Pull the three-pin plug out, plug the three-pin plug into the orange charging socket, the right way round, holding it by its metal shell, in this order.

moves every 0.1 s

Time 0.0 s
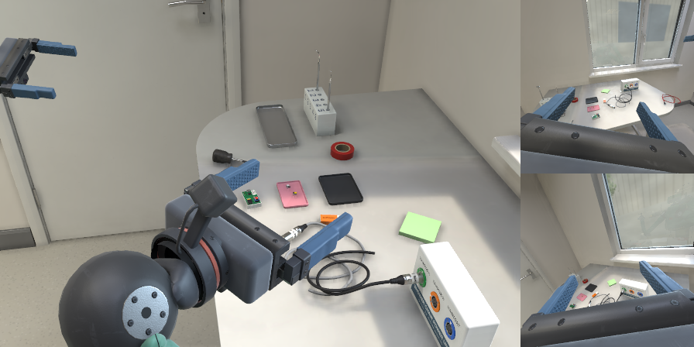C536 R510586356567507574574506433110e500688256 L408611481599507490489527404110e294717480

R498498499 L498499500
Re498498494
Re496494486
Re495492482 L499498499
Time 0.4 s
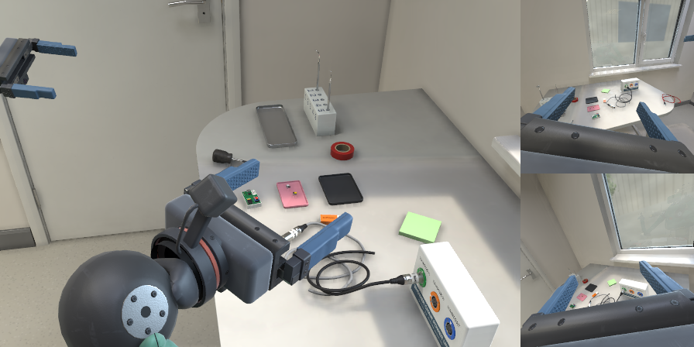C536 R510586355567507574574506433110e500687253 L408611481599507490489527404110e294717480

Re495492483
Re495491483
Re494490482
Re494491483
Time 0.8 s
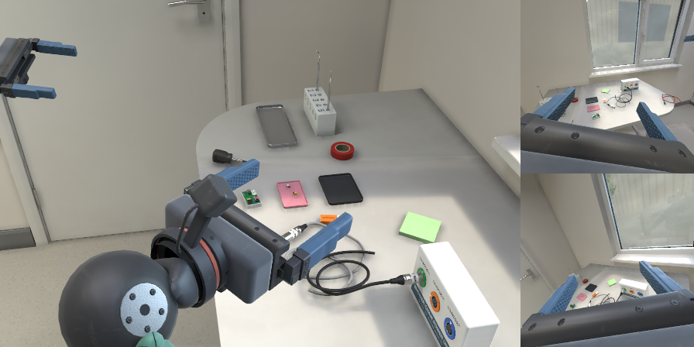C536 R510585355567507574574506433110e497683246 L408611481599507490489527404110e294717480

Re494490483
Re494490484
Re495490485
Re495491486
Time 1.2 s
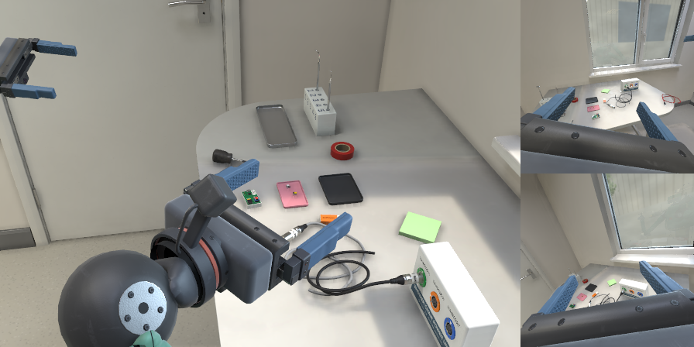C536 R510585355567507574574506433110e495678239 L408611481599507490489527404110e294717480

Re495491486
Re495490488
Re495491488
hold
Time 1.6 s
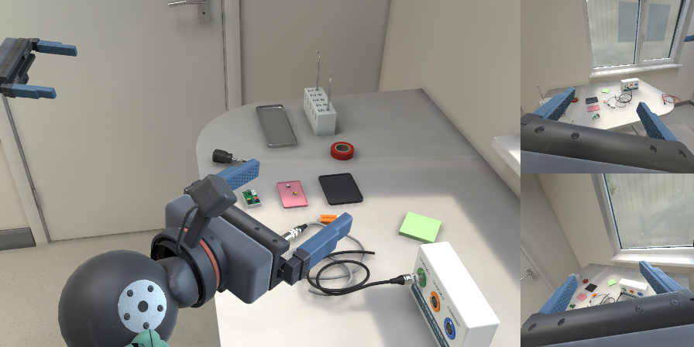C536 R510585355567507574574506433110e493674234 L408611481599507490489527404110e294717480

hold
R499498500
hold
hold
R499499500
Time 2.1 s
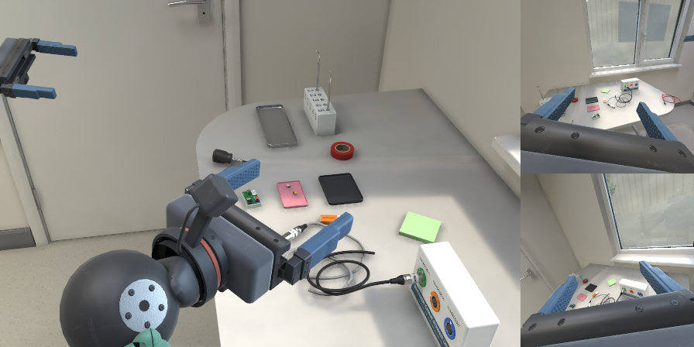C536 R511586356567507574574506433110e492674233 L408611481599507490489527404110e294717480

R504501507501501502500
R512505516503503505500
R520511525504505508500 L498499500
R525517531506506511500
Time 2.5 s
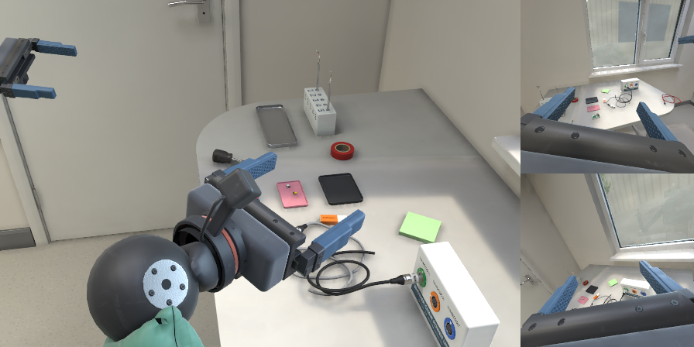C536 R515588361569509572571512431110e495670234 L408611481599507490489527404110e294717480

R526522533506506511500
R525526531506506511500e508476502
R523529529506506511500e508477503
R521532528506506511500
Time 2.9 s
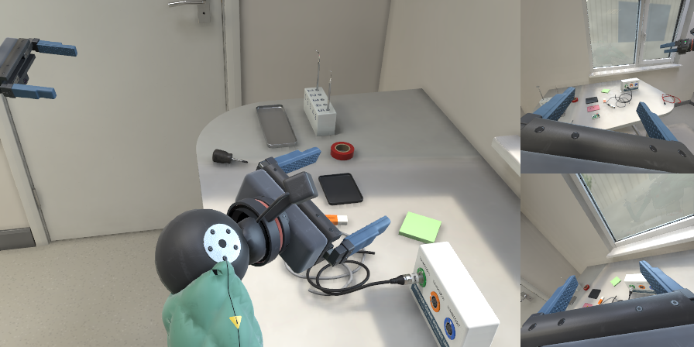C536 R528600376574515566559532426110e499660236 L408611481599507490489527404110e294717480

R518535526506506511500
R518538525506506511490
R516539522505506510500
R515540521505505509487
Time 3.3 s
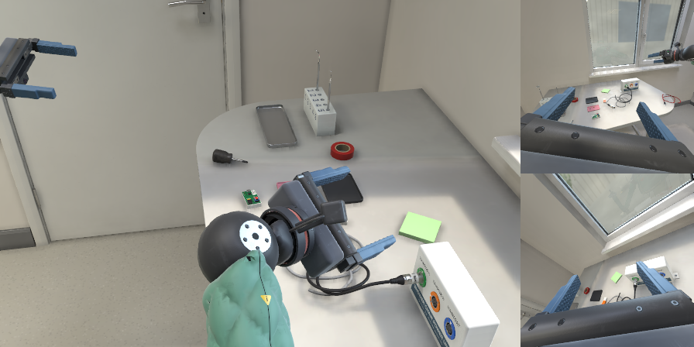C536 R537618388577522560546547425100e502654238 L408611481599507490489527404110e294717480

R512540519505505509500
R512543518505505509491
R512543517504504508500
R512544517504504508491
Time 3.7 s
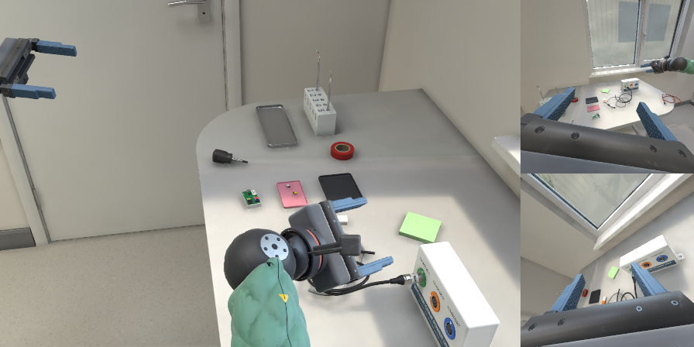C536 R544637396577528557534558426083e505647241 L408611481599507490489527404110e294717480

R511543515504504508500
R511544515504504508491
R513544515503504507500
R513543515503504507491
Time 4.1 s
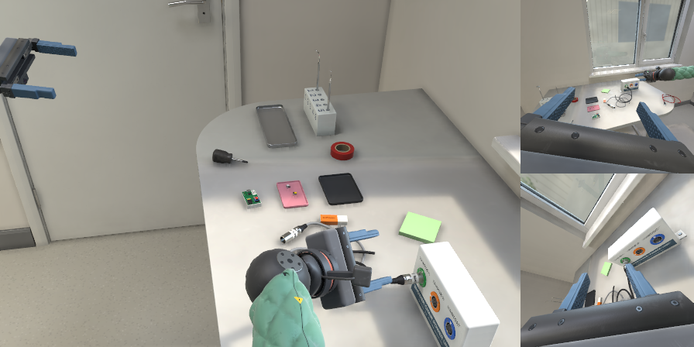C536 R550658403577533554522566428065e509635248 L408611481599507490489527404110e294717480

R514542515503503506500e514463530
R515540515503502505491e513467533
R517538514502502505500
R515528512501502503500
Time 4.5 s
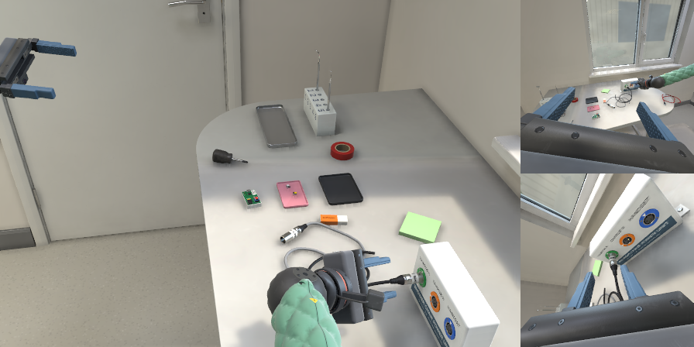C536 R557676410577537552513570430047e514622259 L408611481599507490489527404110e294717480

R510514508
R506507505500500501500
R502501501
hold
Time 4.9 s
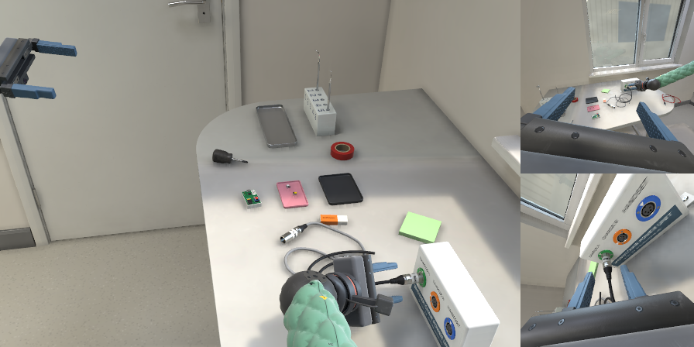C536 R561681412577538552512571430047e515618264 L408611481599507490489527404110e294717480

R499498499
hold
R499498500
hold
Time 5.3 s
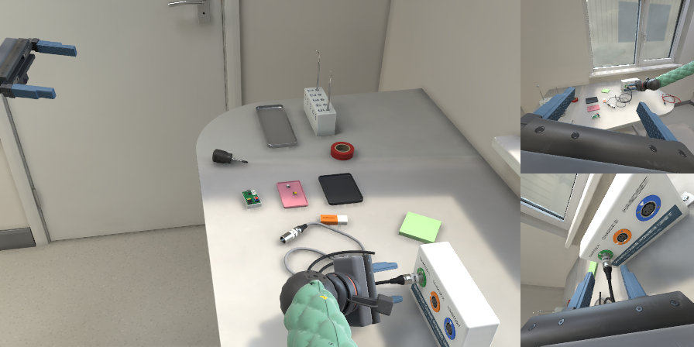C536 R561681413576538552512571430047e516618264 L408611481599507490489527404110e294717480

R498497499
R498495498
hold
hold
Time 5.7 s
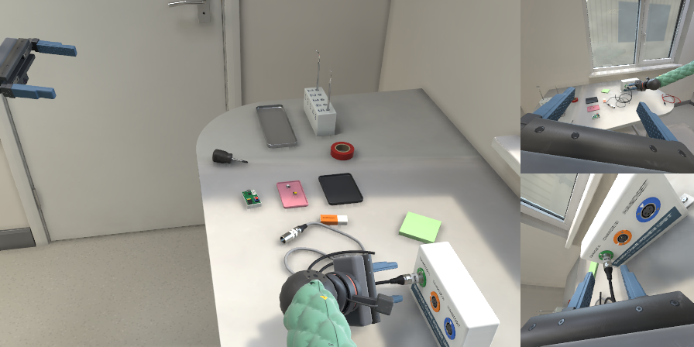C536 R561680412576539552511571430047e515618264 L408611481599507490489527404110e294717480

R498498500
hold
R500498500
R504500503
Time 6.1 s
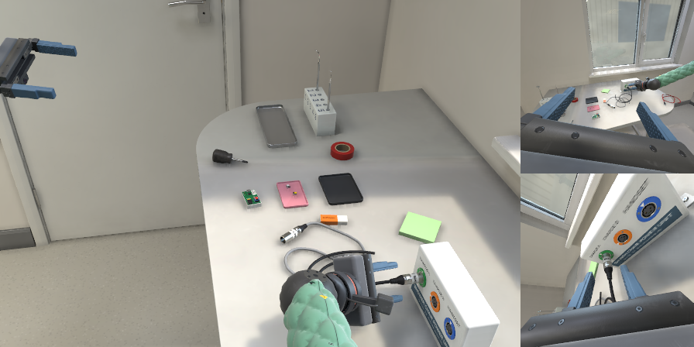C536 R561681413576538552512571430047e515618264 L408611481599507490489527404110e294717480

R509502506
R513504508
R514505509501500500500
R514504508
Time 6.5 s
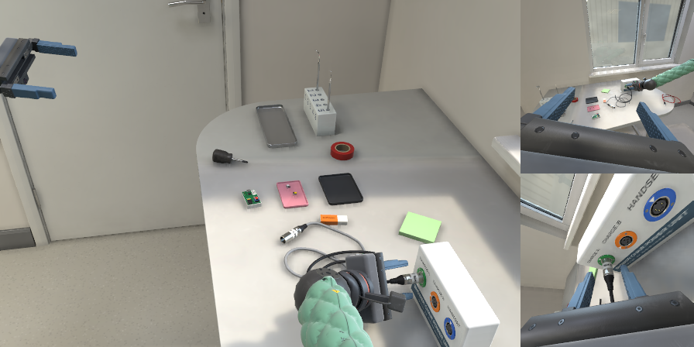C536 R567683416576538552512571431047e517614270 L408611482599507490489527404110e294717480

R511503506500500500486
R507501504
R504500502
R501499501
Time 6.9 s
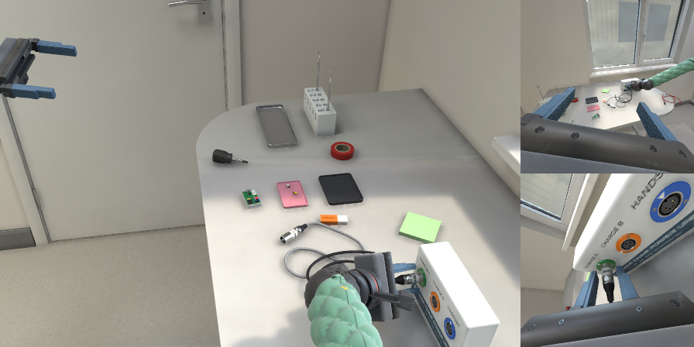C536 R571685418576538552511571431033e518612274 L408611481599507490489527404110e294717480

hold
hold
R499498499500500500467
hold
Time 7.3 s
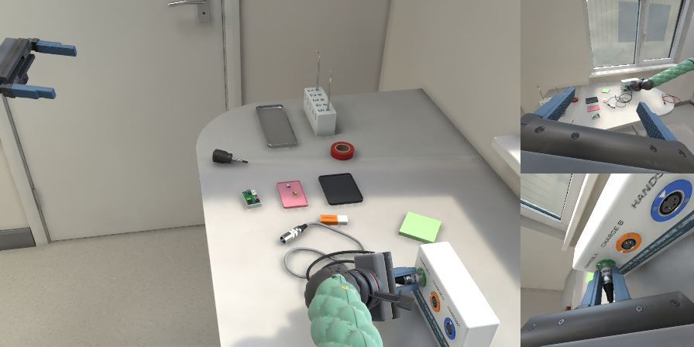C536 R571685418576538552511571431018e518612274 L408611481599507490489527404110e294717480

hold
hold
R499497500
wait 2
R497497499
R495497499
R492497498
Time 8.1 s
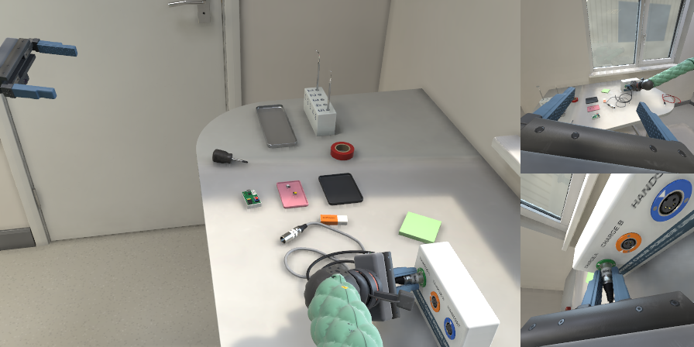C536 R571685418577538552511571431018e518612274 L408611481599507490489527404110e294717480

R489497498
R486497497e501502503
R485497497
R488497497
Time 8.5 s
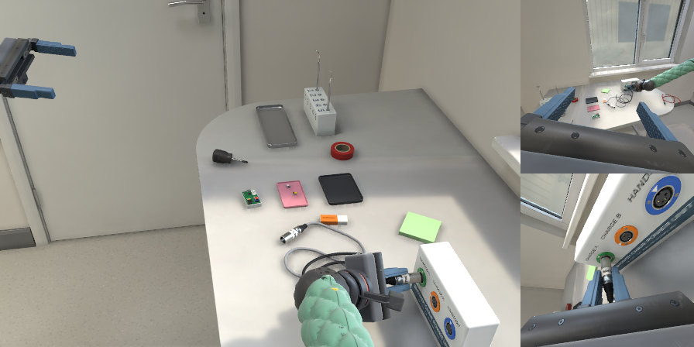C536 R566685418576538552511571431018e518613273 L408611481599507490489527404110e294717480

R493499498
R497500499
hold
hold
R498497499
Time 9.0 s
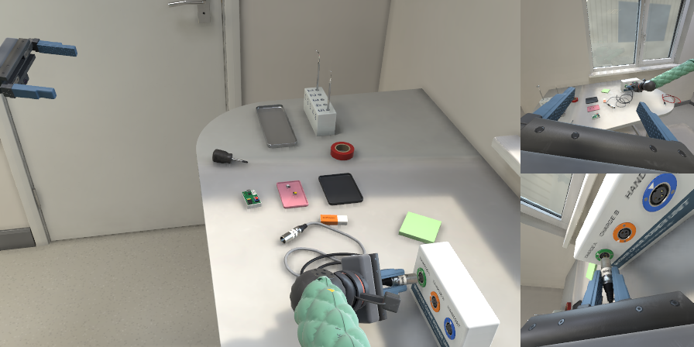C536 R565685418576538552511571431018e518614272 L408611481599507490489527404110e294717480

hold
hold
R499498498495500499500
R499498496490500498500
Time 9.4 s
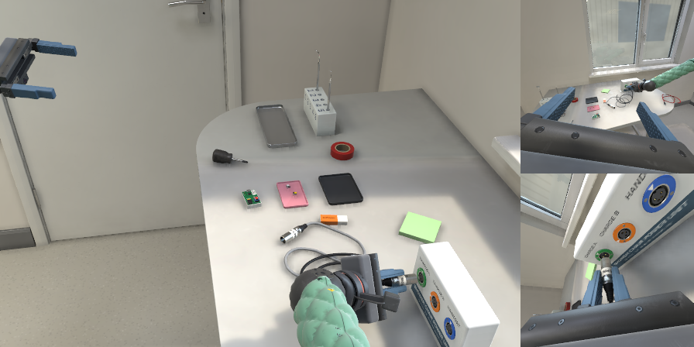C536 R565685417577539551512569429018e518613273 L408611481599507490489527404110e294717480

R499497495486500497500
R499497494482500497500
R499497493481501497500
R499498493481501497500e500474526
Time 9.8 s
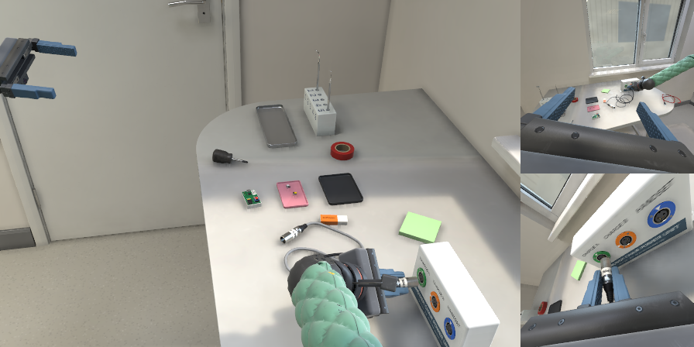C536 R565685415578547540514549414018e517604278 L408611481599507490489527404110e294717480

R499499493481500497500
R500498493481500497500
R500497493482500497500
R499498493481500496500
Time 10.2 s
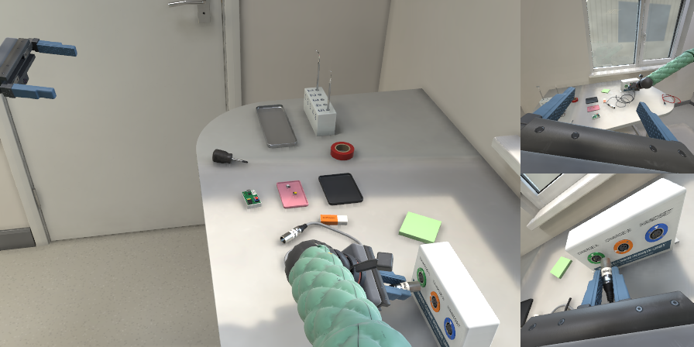C536 R565685412581553526516522404018e516593287 L408611481599507490489527404110e294717480

R499498493481501496500
R500497493481501497500
R500497493481500497500e496480535
R500498493482500497500
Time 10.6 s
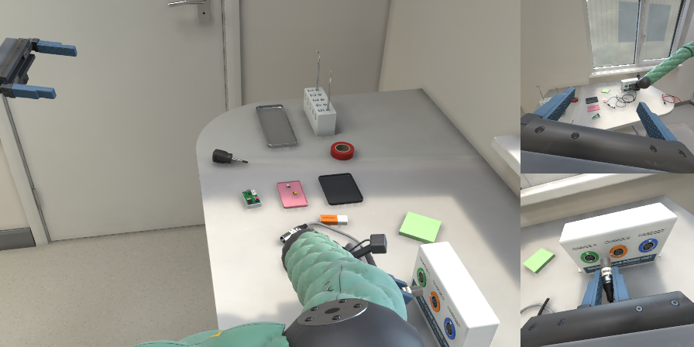C536 R566685409583554510516493402018e514582299 L408611482599507490489527404110e294717480

R501498493482500497500
R501498493481500497500
R500498494481501496500
R500497494481501496500
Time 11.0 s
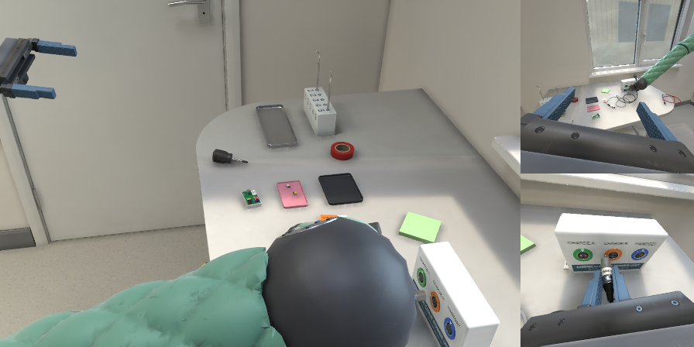C536 R566685406586551495515465408018e511574313 L408611481599507490489527404110e294717480

R501497493481500497500
R501497493482500497500e499502527
R501498493483500497500e504512519
R501499493484500497500e502510521
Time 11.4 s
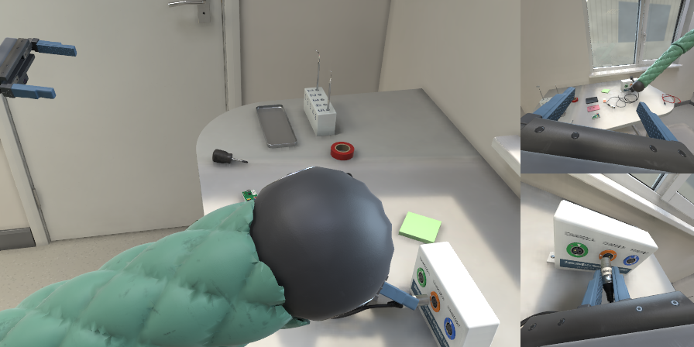C536 R567685404588545483513443419018e510572322 L408611482599507490489527404110e294717480

R500497496488500497500e501507520
R500496498492500498500e503509513
R501497499496500499500e505512505
R501499499e506514501
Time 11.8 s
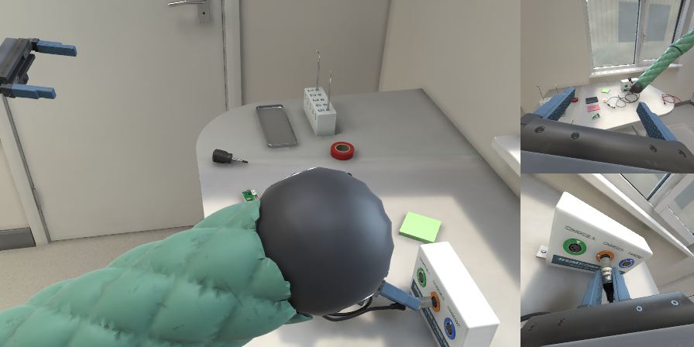C536 R568685403589539476511430429018e511575325 L408611482599507490489527404110e294717480

R501498499e504510502
hold
R499498500
hold
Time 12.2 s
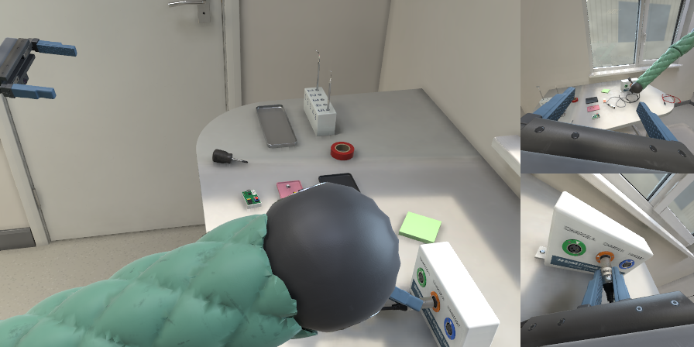C536 R569685403589539476511430430018e511576323 L408611481599507490489527404110e294717480

hold
hold
hold
R500497499
R502497499499499501500
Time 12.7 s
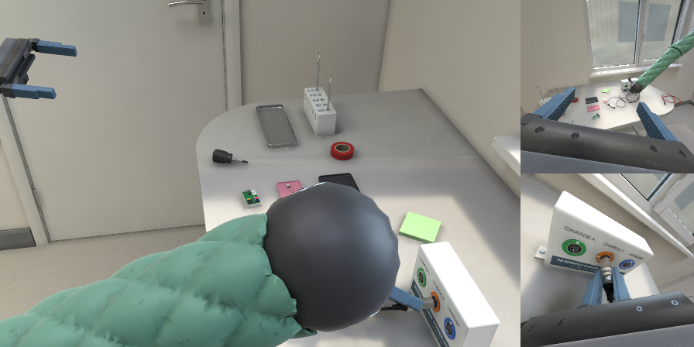C536 R569685403589539476512430430018e511576323 L408611481599507490489527404110e294717480

R502497499
R502497500
R503497501
R504498501
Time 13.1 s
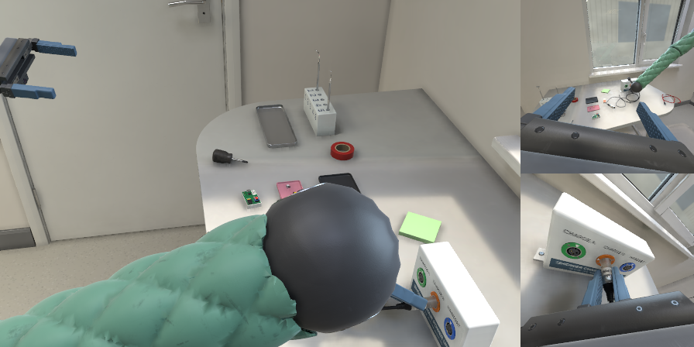C536 R571685403589540476513430430018e511576323 L408611481599507490489527404110e294717480

R505498500
R505498500
R506498500
R507498501
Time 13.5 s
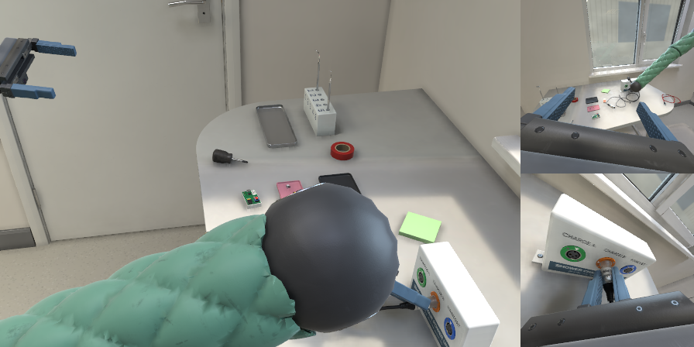C536 R572685403588540476513430430018e512577323 L408611481599507490489527404110e294717480

R508498501
R509498501
hold
hold
R506498500
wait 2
R503498500
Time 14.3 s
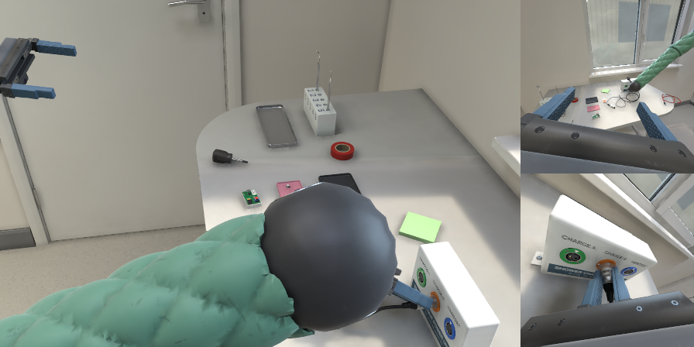C536 R573685403588540476513429430018e512577323 L408611481599507490489527404110e294717480

R500498499
R499498499
R497498499
hold
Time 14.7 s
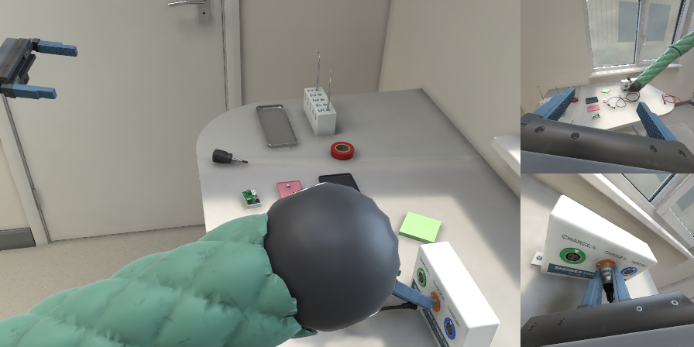C536 R573685403589539476512429430018e512577323 L408611481599507490489527404110e294717480

hold
hold
hold
R498498499500500500526
R498497499500500500528
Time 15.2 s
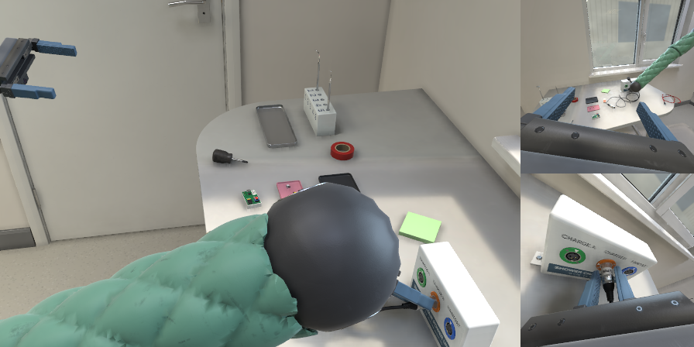C536 R573685403589539476512429430036e512577323 L408611481599507490489527404110e294717480

R493495501
R488492503500500500509
R481487504
R475481505500500500519
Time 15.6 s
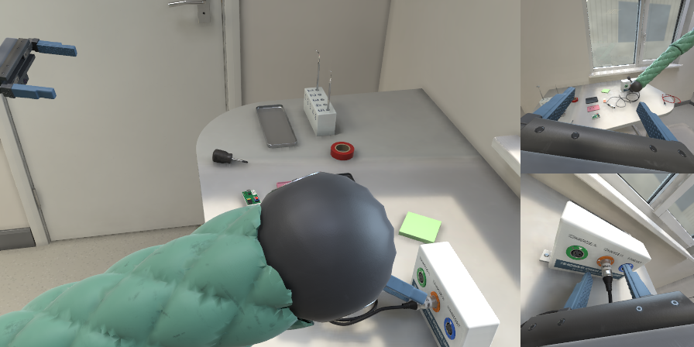C536 R567681405589539476513429430065e510574324 L408611481599507490489527404110e294717480

R470474507e495490506
R468468508500501500518
R470465507e493487502
R473463506500500500518e500499492
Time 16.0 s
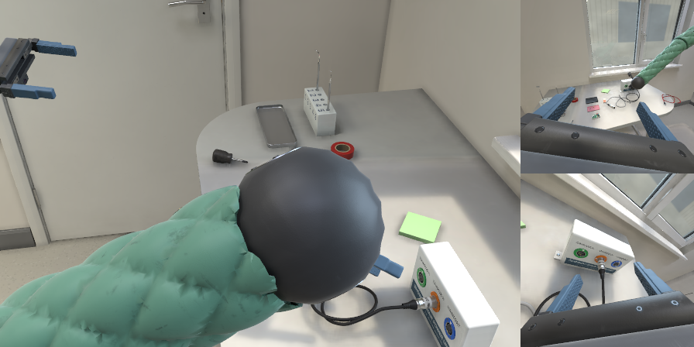C536 R556670408589539476512430430092e507567322 L408611481599507490489527404110e294717480

R480470504e503504492
R489480502e500500501
R495489501
hold
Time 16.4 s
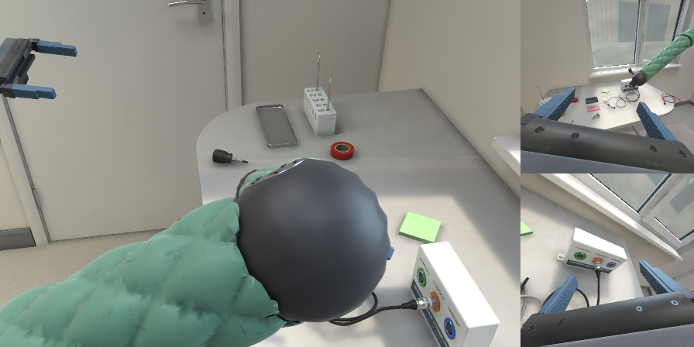C536 R550661409589539476513430430110e507567318 L408611481599507490489527404110e294717480

hold
hold
hold
hold
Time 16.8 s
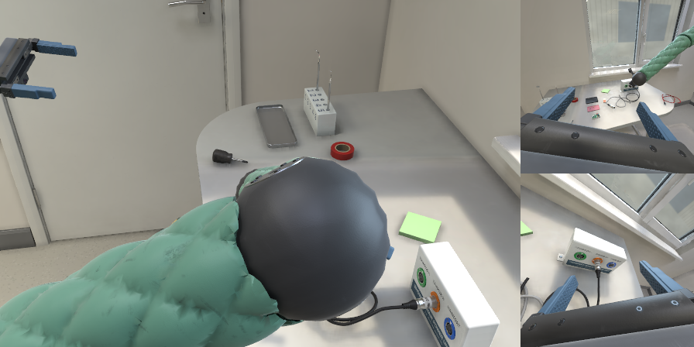C536 R550661409589539476513430430110e507567318 L408611481599507490489527404110e294717480

hold
hold
hold
hold
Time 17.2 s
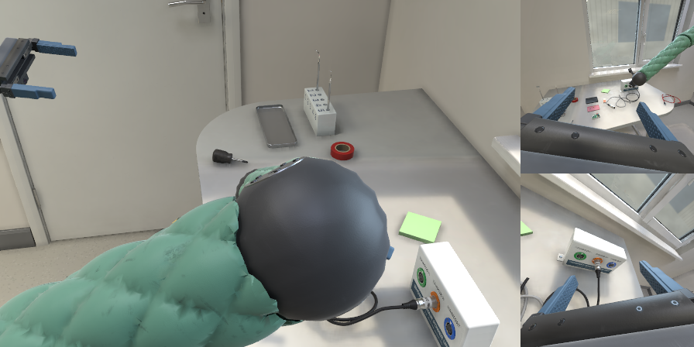C536 R550661409589539476513430430110e507567318 L408611481599507490489527404110e294717480

done
